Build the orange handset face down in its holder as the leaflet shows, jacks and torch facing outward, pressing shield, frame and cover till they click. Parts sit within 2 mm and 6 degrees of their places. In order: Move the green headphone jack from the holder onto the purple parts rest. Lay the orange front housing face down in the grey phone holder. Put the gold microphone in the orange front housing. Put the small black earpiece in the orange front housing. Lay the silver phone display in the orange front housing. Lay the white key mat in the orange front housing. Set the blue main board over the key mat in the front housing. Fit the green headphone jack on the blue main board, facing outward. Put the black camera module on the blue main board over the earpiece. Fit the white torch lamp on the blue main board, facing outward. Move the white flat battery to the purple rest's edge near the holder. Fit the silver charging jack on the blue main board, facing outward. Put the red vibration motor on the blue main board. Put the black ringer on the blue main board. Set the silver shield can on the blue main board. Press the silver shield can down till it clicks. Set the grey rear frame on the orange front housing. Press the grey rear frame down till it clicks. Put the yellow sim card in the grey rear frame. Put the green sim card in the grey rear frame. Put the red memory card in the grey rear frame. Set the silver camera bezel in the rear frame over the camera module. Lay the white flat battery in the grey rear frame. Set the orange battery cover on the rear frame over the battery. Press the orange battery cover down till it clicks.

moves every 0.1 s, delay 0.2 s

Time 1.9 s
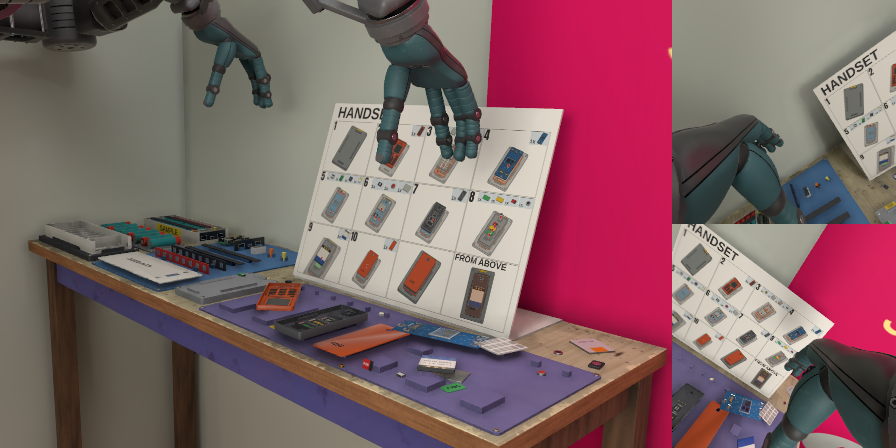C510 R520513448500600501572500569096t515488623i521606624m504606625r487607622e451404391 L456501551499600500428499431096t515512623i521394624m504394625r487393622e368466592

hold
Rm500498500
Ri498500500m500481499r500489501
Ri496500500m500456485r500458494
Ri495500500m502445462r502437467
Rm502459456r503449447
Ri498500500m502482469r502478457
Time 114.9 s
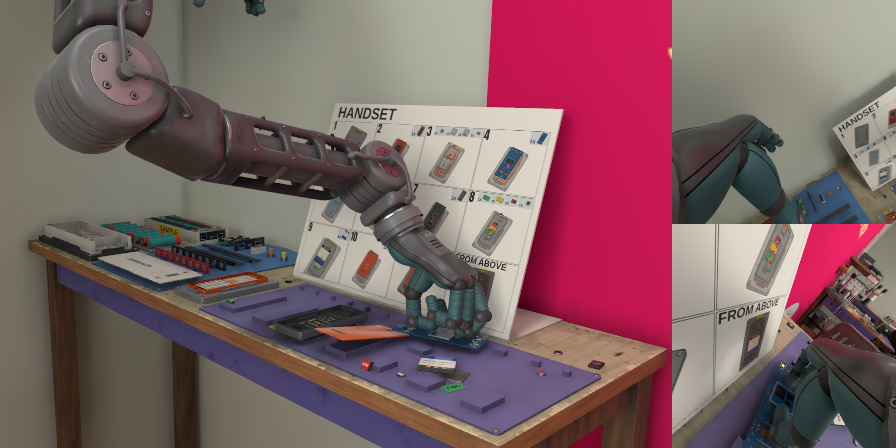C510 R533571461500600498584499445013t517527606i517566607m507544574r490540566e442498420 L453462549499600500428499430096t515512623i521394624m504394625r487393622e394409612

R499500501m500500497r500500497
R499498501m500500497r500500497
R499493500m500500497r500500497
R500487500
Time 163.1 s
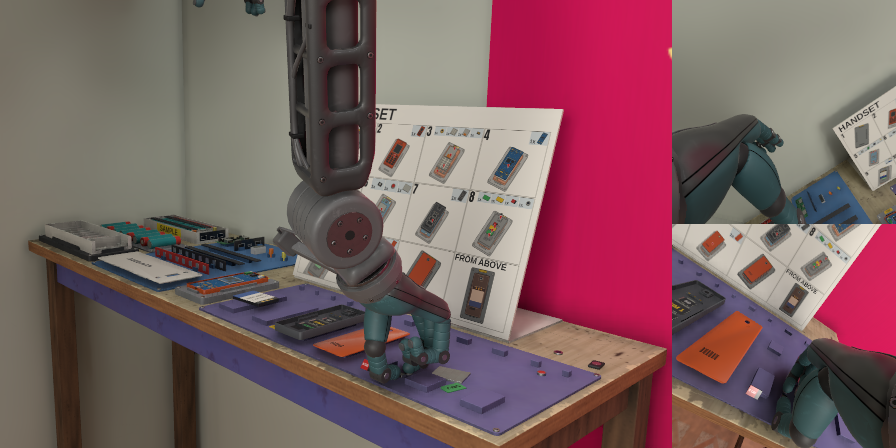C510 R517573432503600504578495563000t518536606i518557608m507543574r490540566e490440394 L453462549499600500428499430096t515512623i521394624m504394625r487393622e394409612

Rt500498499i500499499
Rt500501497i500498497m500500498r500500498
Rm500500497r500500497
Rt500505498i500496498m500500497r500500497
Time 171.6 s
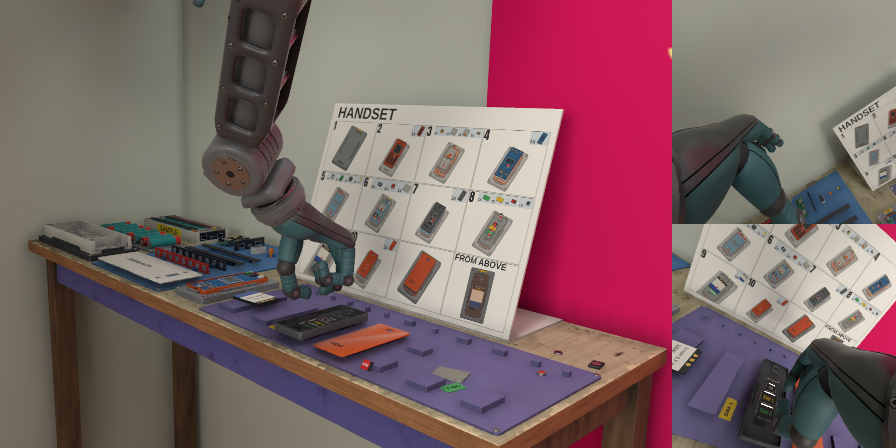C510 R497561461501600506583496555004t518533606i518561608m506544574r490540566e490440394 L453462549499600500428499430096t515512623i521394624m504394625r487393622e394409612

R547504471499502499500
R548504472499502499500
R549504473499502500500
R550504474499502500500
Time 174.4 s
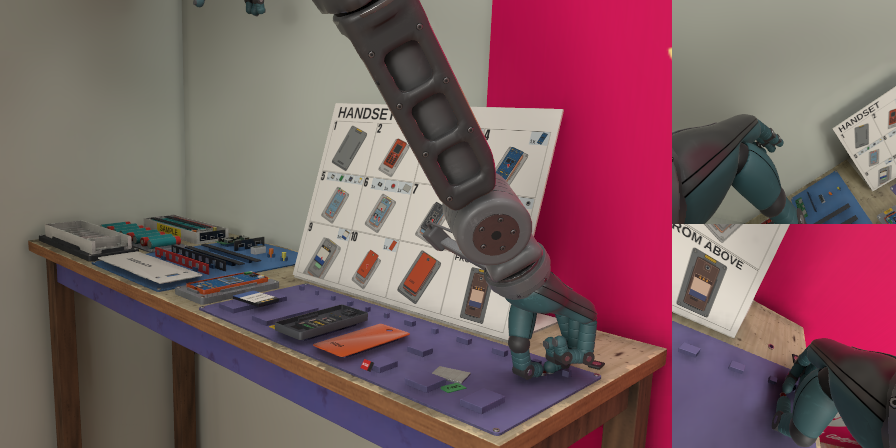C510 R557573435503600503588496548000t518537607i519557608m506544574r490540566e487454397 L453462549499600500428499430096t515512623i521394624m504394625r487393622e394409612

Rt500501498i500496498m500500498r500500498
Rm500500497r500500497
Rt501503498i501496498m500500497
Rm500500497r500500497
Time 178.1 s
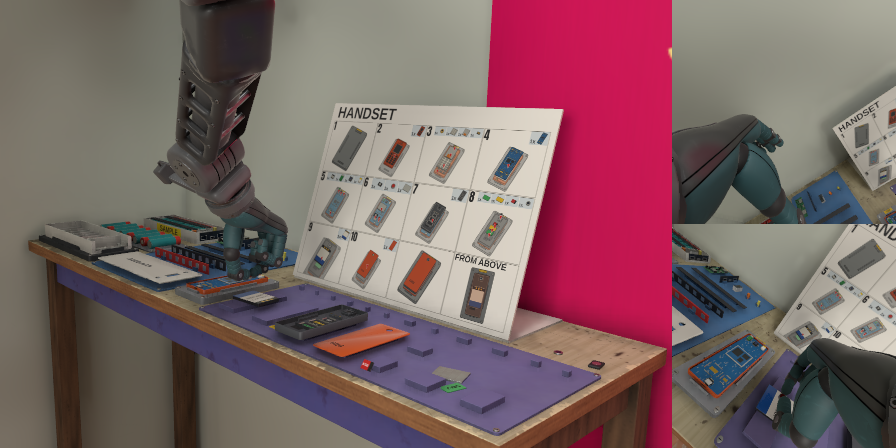C510 R465563497496600508558496581000t517536606i519555608m506545563r490543556e475469398 L453462549499600500428499430096t515512623i521394624m504394625r487393622e394409612

R485507510
R495502504500499500500
hold
hold
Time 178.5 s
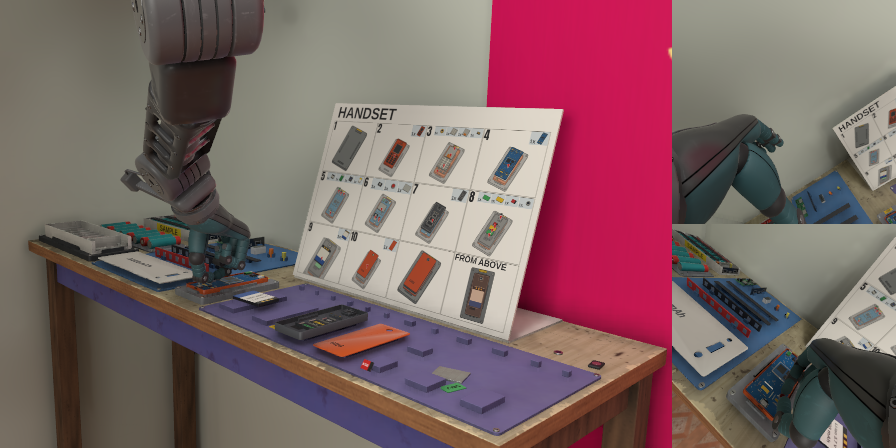C510 R453567505494599509554496584000t517536606i519555608m506545563r490543556e468479402 L453462549499600500428499430096t515512623i521394624m504394625r487393622e394409612

hold
hold
R501503500501500501500
R501506500
R500506500
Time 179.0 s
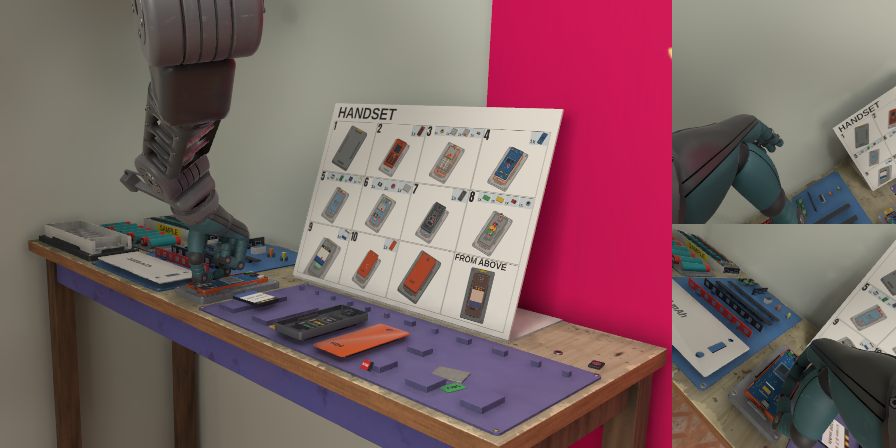C510 R453567505494600508553496584000t517536606i519555608m506545563r490543556e468480402 L453462549499600500428499430096t515512623i521394624m504394625r487393622e394409612

R500503500t502506498i501494497
R500502500
hold
hold
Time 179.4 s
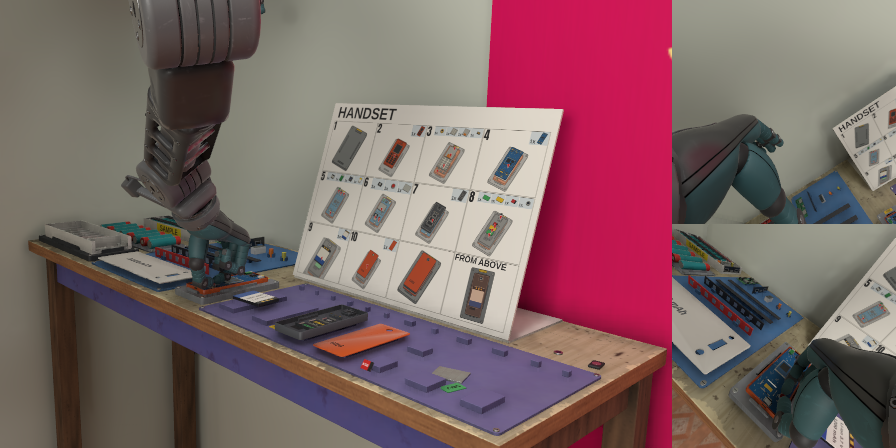C510 R453569506494599509553496584000t518536606i519555608m506545563r490543556e468480403 L453462549499600500428499430096t515512623i521394624m504394625r487393622e394409612

Rt500504498i500496497
Rt500501499i500499499
Rt500499500i500501500
Rt500496500i500503500
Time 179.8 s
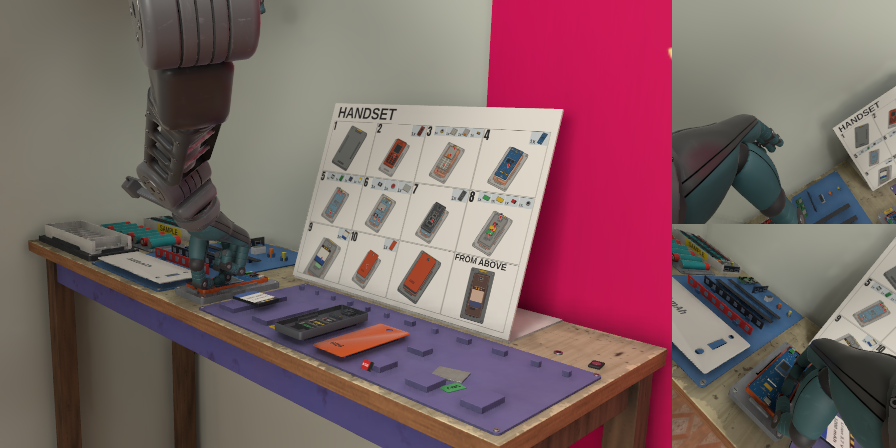C510 R453569505494599509553496584000t518536607i519555608m506545563r490543556e468480403 L453462549499600500428499430096t515512623i521394624m504394625r487393622e394409612

Ri500504500
hold
R500499500
R500497500
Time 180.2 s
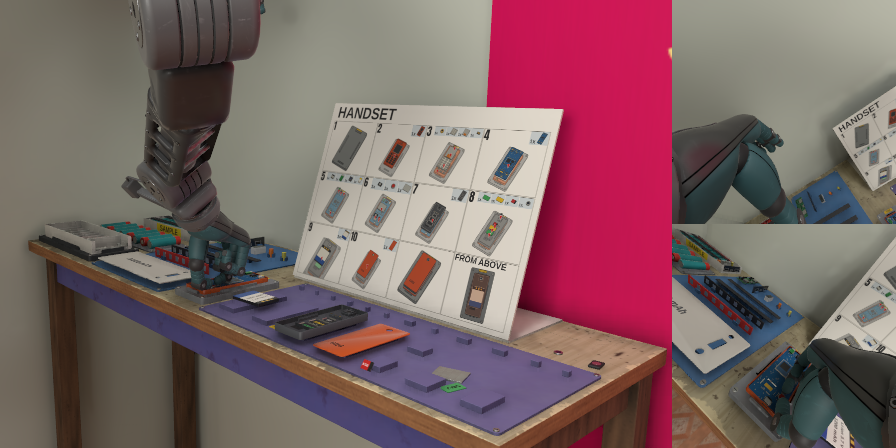C510 R453569506494599509553496584004t518533606i519558608m506545563r490543556e468480403 L453462549499600500428499430096t515512623i521394624m504394625r487393622e394409612

R501494499t500501500i500502500m500499503r500499502
R504490497m500499506r500499505
R506486496t499501500i499501500r500498508
R506489497m500500506
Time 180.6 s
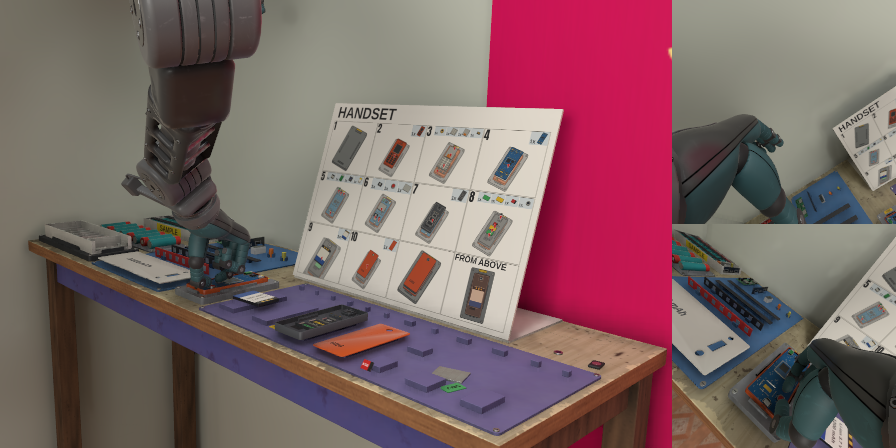C510 R453568505494599509553496584005t518532607i519560608m506545563r490542556e468480402 L453462549499600500428499430096t515512623i521394624m504394625r487393622e394409612

Rm500500506r500499505
Rm500500502
Rm500500502
R503499499500501500500t500496500i500504500m500500502r500500501
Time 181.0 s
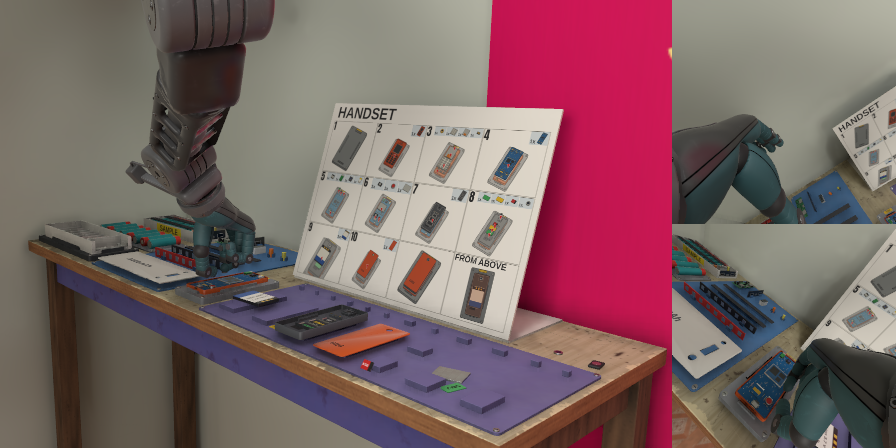C510 R455564504494599509553496584004t517533607i518561608m506544571r490540564e471477401 L453462549499600500428499430096t515512623i521394624m504394625r487393622e394409612

R516495492499501499500
R532491483497501497500t500497500
R546490475496501495500
R552493472495502495500e529464493
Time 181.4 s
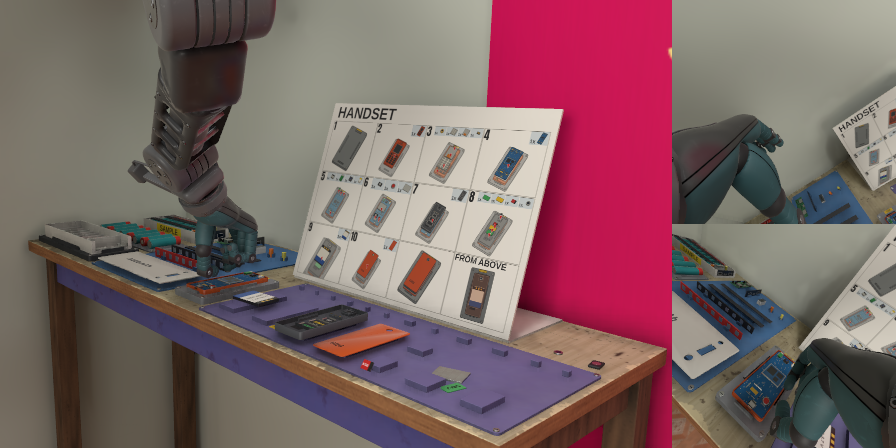C510 R457563503494599509554496584008t517530606i518564608m506544574r490540566e472475400 L453462549499600500428499430096t515512623i521394624m504394625r487393622e394409612

R554496469495502495500
R555497468496502494500
R551498466496502495500
R548500464496502495500
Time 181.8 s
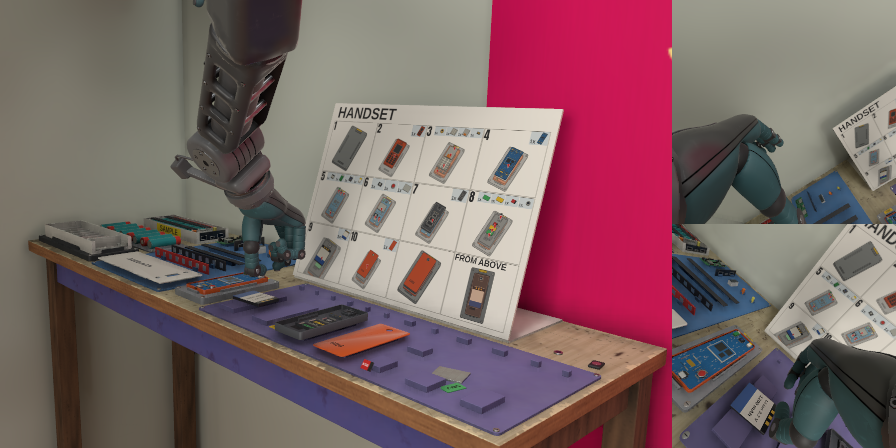C510 R478560492501600502556497583010t517529606i518565608m506544574r490540566e483461397 L453462549499600500428499430096t515512623i521394624m504394625r487393622e394409612

R546500462496502495500
R543501460495502495500
R540501459496502495500
R536502458496501495500
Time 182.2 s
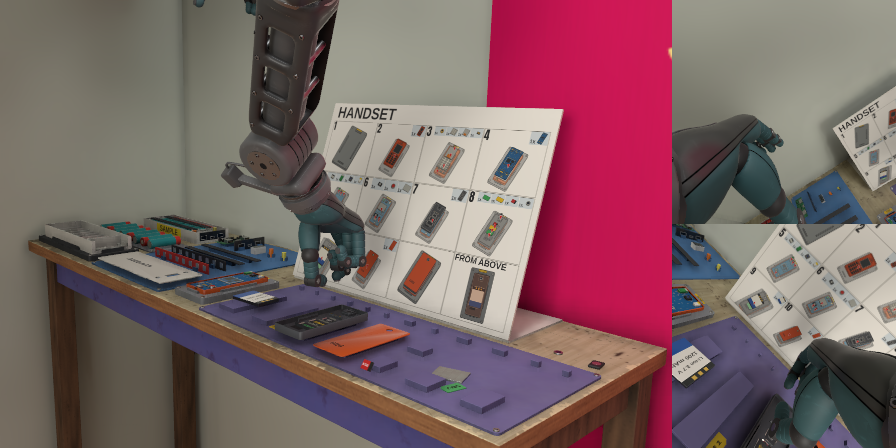C510 R499560477508600497558498582010t517529606i518565608m506544574r490540566e490447396 L453462549499600500428499430096t515512623i521394624m504394625r487393622e394409612

R533502457496501495500
R532502458497501496500
R530502459497502496500
R529502460497502496500
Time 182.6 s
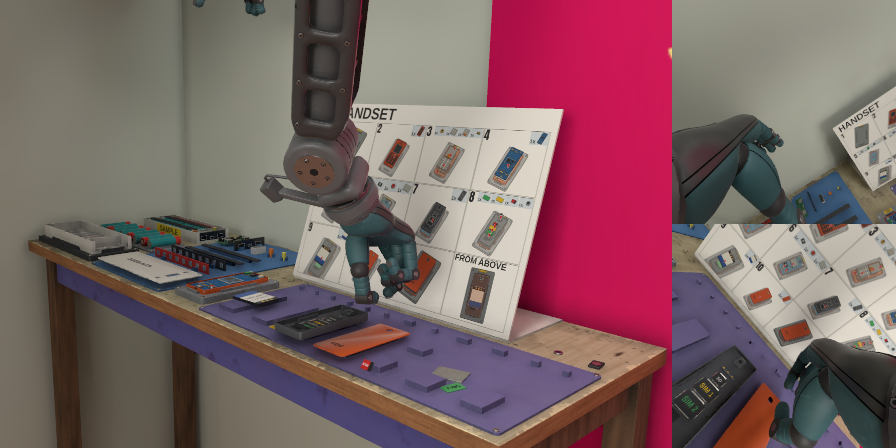C510 R515561460515598491559498581010t517529606i518565608m506544574r490540566e495436397 L453462549499600500428499430096t515512623i521394624m504394625r487393622e394409612

R528502462497501496500
R528503464497501496500
R528503466497501496500
R528503470497501497500
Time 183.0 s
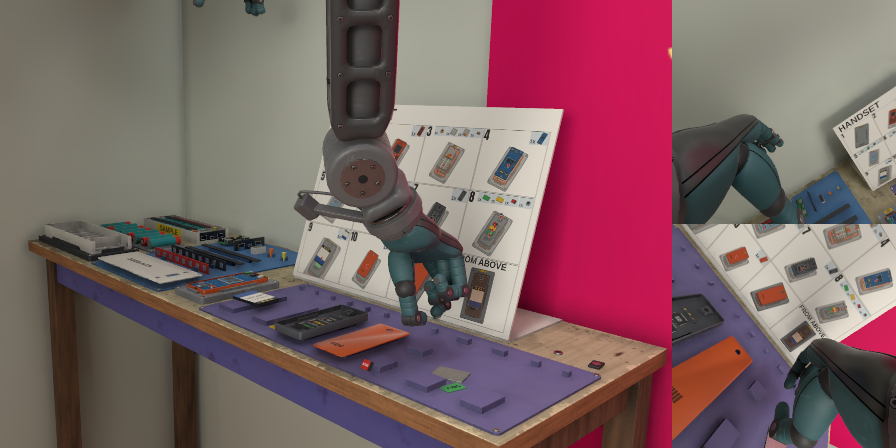C510 R528562443520597487561498579010t517529606i518565608m506544574r490540566e497431399 L453462549499600500428499430096t515512623i521394624m504394625r487393622e394409612

R531503474497501497500
R533504480497502496500
R533505487497502496500
R534505493498501497500
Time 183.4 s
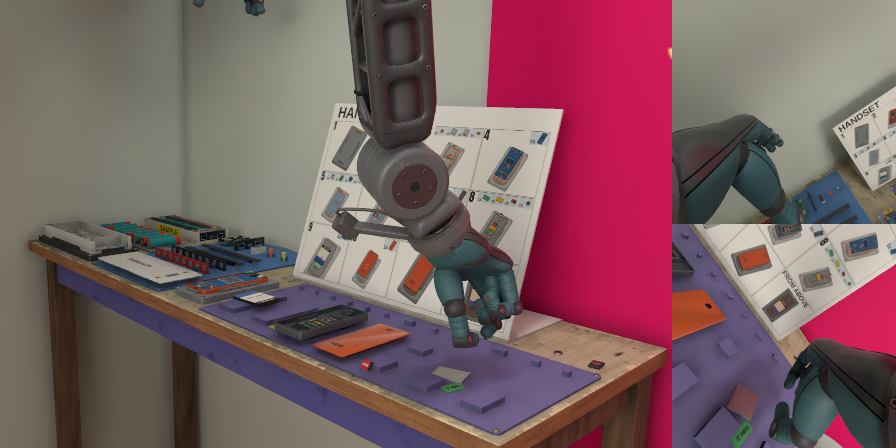C510 R540563431525595483562498579010t517529606i518565608m506544574r490540566e496432398 L453462549499600500428499430096t515512623i521394624m504394625r487393622e394409612

R534504500498501497500
R532504506498501497500
R529505512498501497500
R528505513
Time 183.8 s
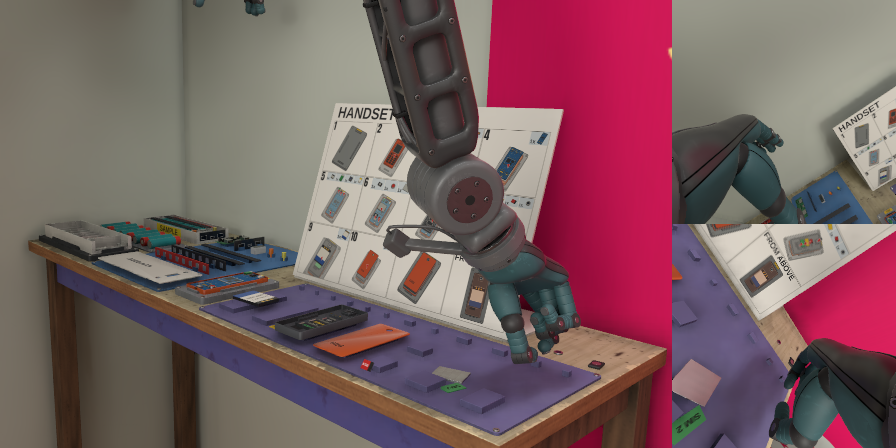C510 R555565427529594479563498578010t517529606i518565608m506544574r490540566e494439397 L453462549499600500428499430096t515512623i521394624m504394625r487393622e394409612

R527505516499500498500
R525505517499500498500
R523505519
R521505519499501499500
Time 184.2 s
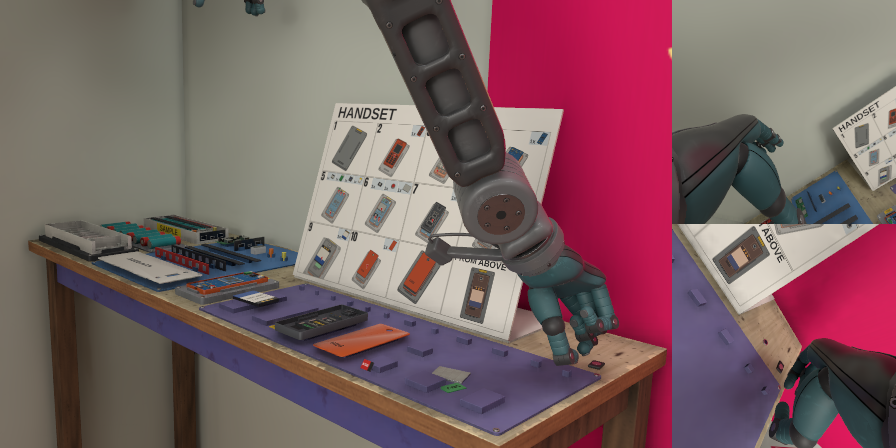C510 R567567432531592477564498577010t517529606i518565608m506544574r490540566e492449399 L453462549499600500428499430096t515512623i521394624m504394625r487393622e394409612

R518504517
R513503513499500499500
R507502506
R502501502500500499500
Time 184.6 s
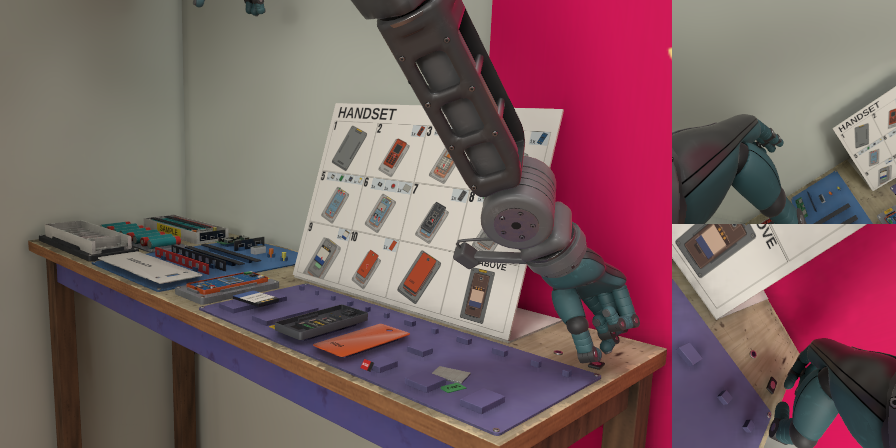C510 R576569440533591476564498577010t517529606i518565608m506544574r490540566e495455406 L453462549499600500428499430096t515512623i521394624m504394625r487393622e394409612

hold
hold
R498502501505502505500
R496504503509504509500
